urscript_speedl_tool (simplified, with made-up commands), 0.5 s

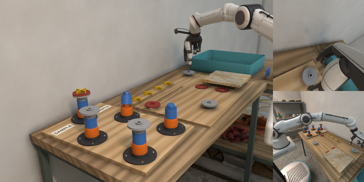R 317 421 1706, -1 100 -1, 7 1 100, 95, tips 21 8 177, 34 124 178, 9 124 178, -14 57 94, -31 56 84. Base. Camera 1355, -1 34 94, 100 4 0

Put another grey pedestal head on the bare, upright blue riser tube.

speedl(in_tool([-0.004, 0.009, 0.048, 0.01, -0.01, 0.01]), a=5)
rq_move(77)
set_thumb([0.000, 0.000, 0.000])
set_index([0.000, 0.000, 0.000])
set_middle([0.000, 0.000, 0.000])
set_ring([0.000, 0.000, 0.000])
set_little([0.000, 0.000, 0.000])
set_base([0.000, 0.000, 0.000])
